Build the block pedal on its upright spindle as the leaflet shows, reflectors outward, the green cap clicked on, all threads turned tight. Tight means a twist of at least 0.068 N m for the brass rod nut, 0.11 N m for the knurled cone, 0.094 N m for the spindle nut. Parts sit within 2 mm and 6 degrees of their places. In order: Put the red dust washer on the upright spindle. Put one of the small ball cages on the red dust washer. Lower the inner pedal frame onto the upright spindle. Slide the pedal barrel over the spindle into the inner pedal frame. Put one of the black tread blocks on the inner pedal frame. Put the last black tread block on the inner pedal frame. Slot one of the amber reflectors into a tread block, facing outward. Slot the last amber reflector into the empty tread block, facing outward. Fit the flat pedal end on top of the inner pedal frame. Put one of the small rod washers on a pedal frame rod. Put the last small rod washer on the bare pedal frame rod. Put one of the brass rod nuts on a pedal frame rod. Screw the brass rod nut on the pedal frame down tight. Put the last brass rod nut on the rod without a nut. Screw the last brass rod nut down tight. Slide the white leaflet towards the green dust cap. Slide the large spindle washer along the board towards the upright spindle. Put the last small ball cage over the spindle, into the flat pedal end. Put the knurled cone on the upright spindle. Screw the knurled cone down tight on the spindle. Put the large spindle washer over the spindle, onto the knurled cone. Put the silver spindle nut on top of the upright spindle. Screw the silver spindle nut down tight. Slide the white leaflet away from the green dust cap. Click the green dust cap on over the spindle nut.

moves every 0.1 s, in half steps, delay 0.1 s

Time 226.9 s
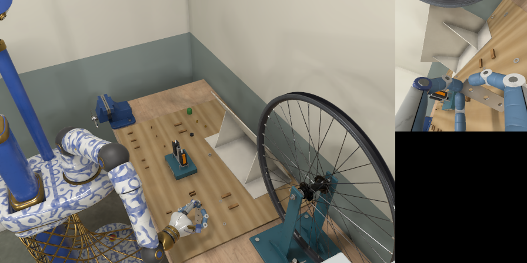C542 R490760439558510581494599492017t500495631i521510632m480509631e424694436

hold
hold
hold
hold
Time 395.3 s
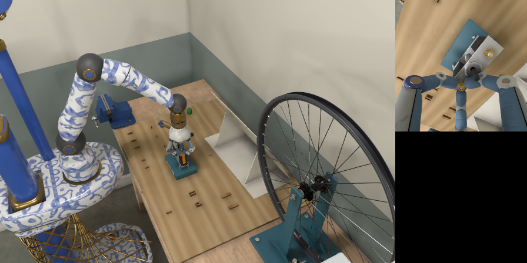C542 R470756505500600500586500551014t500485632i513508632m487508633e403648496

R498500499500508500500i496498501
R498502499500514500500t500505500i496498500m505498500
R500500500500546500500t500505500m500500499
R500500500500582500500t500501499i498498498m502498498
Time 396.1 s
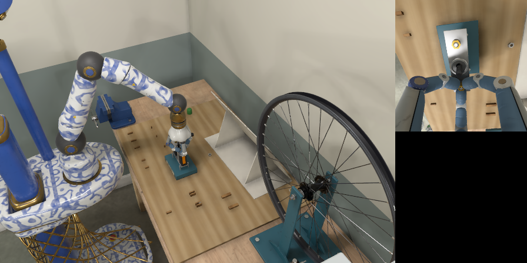C542 R470756505500600500593500464005t500489632i510505632m491505632e403648500

R500500500498562499500
R500498500500524500500
Rt500504497i494497496m505496496
Rt500503498i495498497m504497497
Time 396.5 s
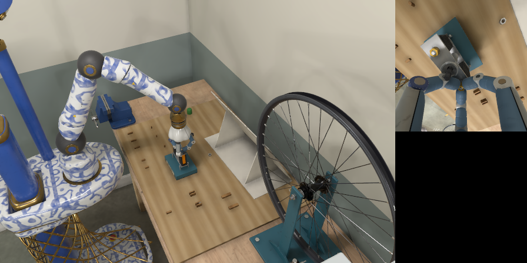C542 R470756505500600500580500439005t500490632i509505632m491506632e403648501

Rt500502499i496499498m503498498
R498500499500498500500t500501499i499500499m501499499
R499500497500488500500t500500499i501500500m500501500
R501500498500452500500t500499500i501500500m499501500
R500500500500416500500t500498500i501501500m499501500
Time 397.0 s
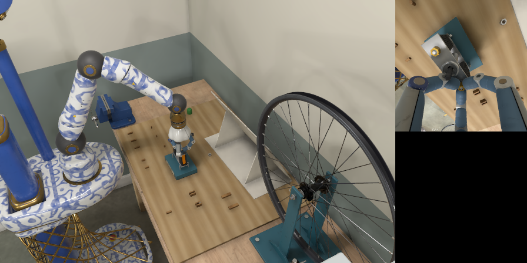C542 R470756505500600500584500446008t500489632i511506633m490506633e403648500

R500500500500398500500t500497500i502501500m498501500
R500500500502394501500i502501499m498501499
R500500500502394501500i502501499
R500500500500402500500m499501500
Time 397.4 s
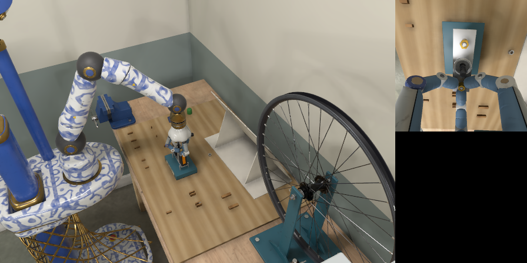C542 R470756505500600500600500506012t500486632i512507633m488507632e403648498

R500498500500438500500
R499498502500476500500t500499500i500500501
hold
hold
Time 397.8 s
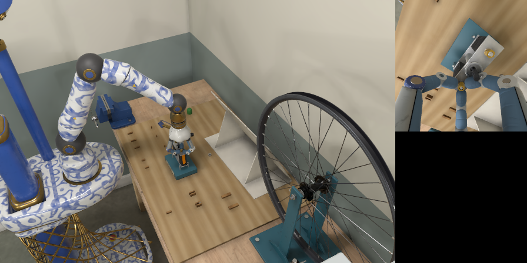C542 R470756505500600500586500551014t500485632i513508632m487508632e403648496

hold
Ri501500501
Rt500504500i497498500m503498500
R501502498500504500500t500505500i496497500m504497500
R501502498500506500500
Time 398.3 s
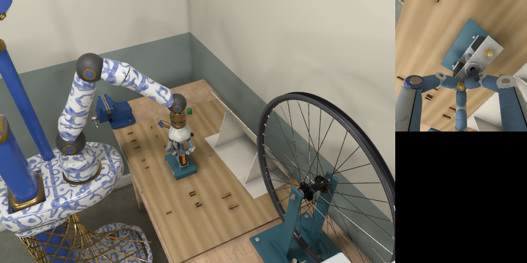C542 R470756505500600500586500551013t500485632i512507632m488508632e403648496

R500500500500508500500t500504500i501500500m502499500
R500500500500522500500t500501499i499499499m502499499
R500500500500558500500t500502498i495497497m504497497
R500500500500588500500t500504496i492496494m507495494
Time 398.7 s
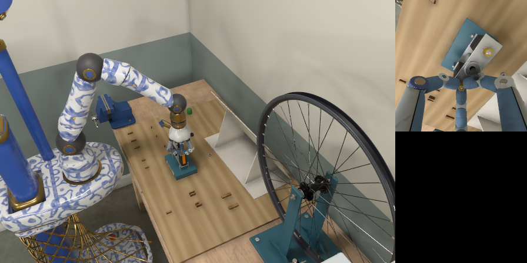C542 R470756505500600500590500543008t500489633i511506633m490506633e403648496

R500500500500602500500i492496495
R500500500498604499500m506496495
R500498500498604499500i493497496
R500498500500588500500
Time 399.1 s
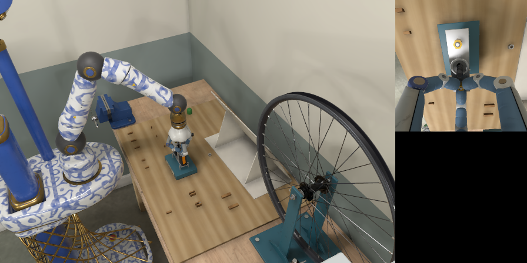C542 R470756505500600500594500467005t500489632i510505632m491505632e403648500

R500498500500548500500
hold
R498498499500502500500
hold
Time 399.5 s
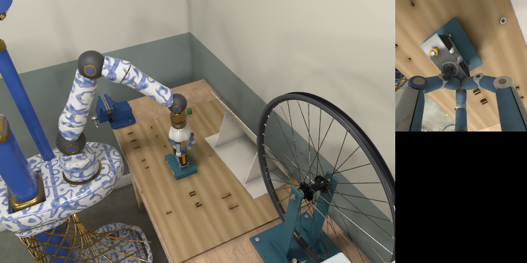C542 R470756505500600500580500440005t500489632i509505632m491505632e403648501

R500498500500498500500t500502499i496498498m503498498
R500500500500496500500t500501500i499500500m501500500
R500500500500478500500t500499500i501500500m499500500
R500500500500440500500t500498500i501501500m499501500
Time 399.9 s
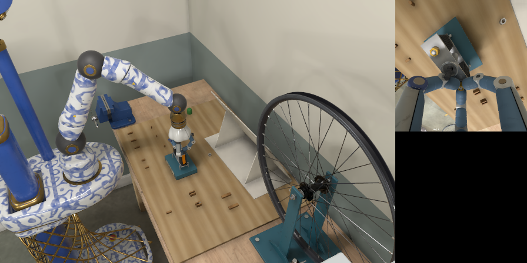C542 R470756505500600500580500440006t500489632i510505632m490506632e403648501

R500500500500410500500t500498499i502501499m498501499
R498500499502396501500t500498499
R500500500502394501500i502500499
R500500500500394500500t500499500i501500500
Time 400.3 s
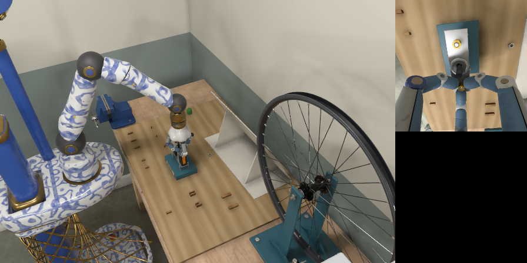C542 R470756505500600500600500493011t500487632i512507632m488507632e403648498

R500498500500410500500
R500498500500450500500m499501501
Rt500499501i501501501
hold
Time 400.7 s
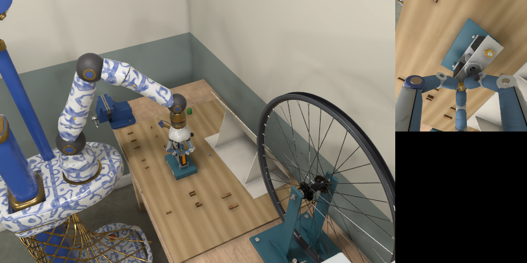C542 R470756505500600500586500551012t500486632i513507632m488507632e403648496

hold
R500500500500502500500t500504500i497499501m503498500
R500500500500506500500t500505500i497498501m504497500
R500500500500508500500i496498500
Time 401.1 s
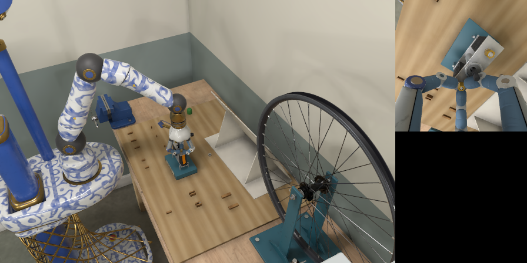C542 R470756505500600500586500550011t500487632i511507632m488507632e403648496

R500500500500514500500t500504500i496497500m500499500
R500500500500546500500t500501499i498499498m502499498
R500500500500582500500t500503497i495497496m505497496
R500502500500600500500m506497496
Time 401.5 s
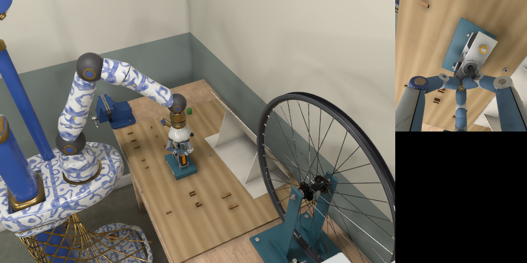C542 R470756505500600500598500519007t500489632i510505633m490506632e403648497

R500500500500602500500i494497496m506496496
R500498500500604500500t500504498i494497496
R500500500500596500500t500504497i493497495
R500500500500562500500
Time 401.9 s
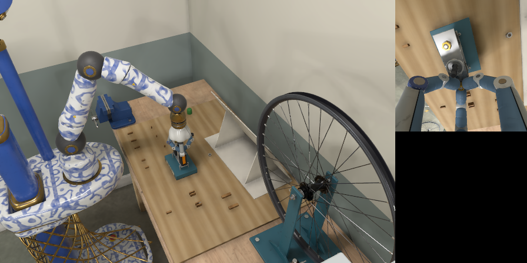C542 R470756505500600500586500448006t500489632i510505632m491505632e403648501

hold
Rt500503499i495498497m505497497
Rt500502499m504498498
Ri497499498m503498498
R500498500500498500500t500501499i499500499m501499499
